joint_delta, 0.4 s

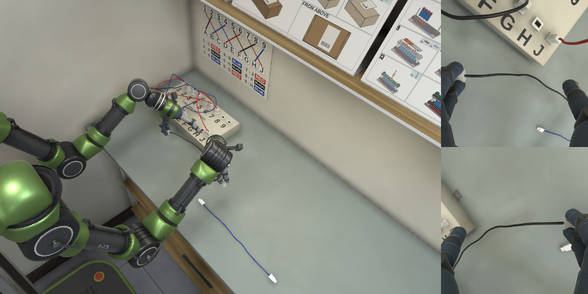R joints -1 22 101 40 -82 130, 662 -123 117, 26 15 -95, -50 -82 -27, 122, tips 0 -70 146, 12 68 146, -12 68 146. L joints -4 21 102 39 -79 133, 655 92 114, 27 -18 -95, 51 -81 30, 122, tips 0 70 146, 12 -69 146, -12 -69 147. Torso joints 544. Base. Camera 91 -786 1218, 43 49 -76, 76 -65 0

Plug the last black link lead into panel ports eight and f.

R489408599418693704501i500500500m500500500 L518420593423660683499t500499500i500501501m500500500 B500500500
